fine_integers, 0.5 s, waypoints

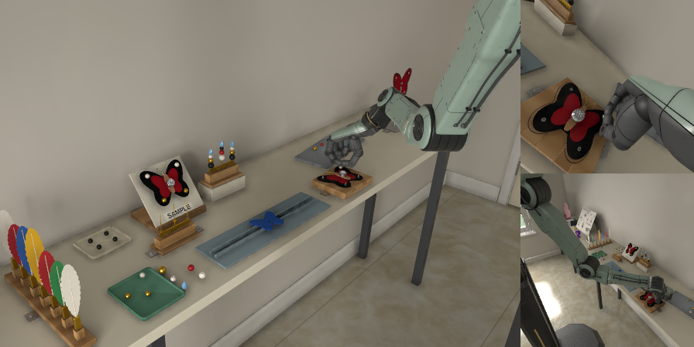R 591 -327 29, 1 0 -100, 98 18 1, 0, tips 23 48 127, 26 61 128, 8 52 84, -13 49 74. Base. Camera -185 848 694, 62 -65 -45, -71 -70 3
59060,-32708,2871,19990,24101,105,0,2259,4755,12678,2626,6086,12809,828,5233,8423,-1330,4868,7447,0,0,0

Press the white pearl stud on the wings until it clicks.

59012,-32513,1052,20045,24182,48,0,2433,6129,12051,2784,4922,12231,830,5223,7758,-1332,5026,6859,8,0,2
